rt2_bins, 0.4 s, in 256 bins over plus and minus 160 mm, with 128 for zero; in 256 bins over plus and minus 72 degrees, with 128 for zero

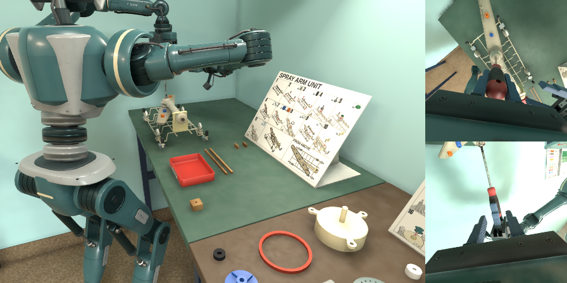R 438 -151 289, 20 98 -5, -98 20 -1, 42. L 463 -51 286, 0 2 -100, -5 -100 -2, 31. Base. Camera -594 -688 466, 85 33 -42, 36 -93 0

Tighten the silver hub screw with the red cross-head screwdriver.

0 128 128 128 128 128 128 157 128 128 128 127 129 43 255 128 128 128
